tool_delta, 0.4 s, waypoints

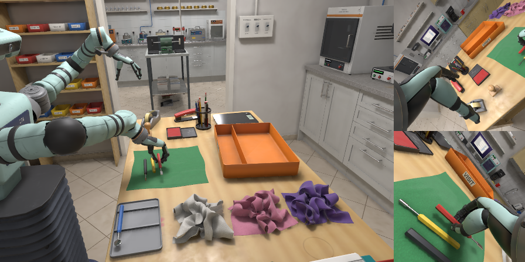R -160 507 854, 5 100 1, 98 -5 19, 8, tips 12 30 104, 17 50 105, 4 51 105. L -317 253 1154, 0 100 0, -99 0 -13, 81, tips 13 10 103, 18 -89 104, 3 -90 105. Base. Camera 1448, -1 41 91, 100 3 0

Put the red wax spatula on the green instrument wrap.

R501500504500500500492t501507498i500495498m500498499 L500500500500500500500 B500500500
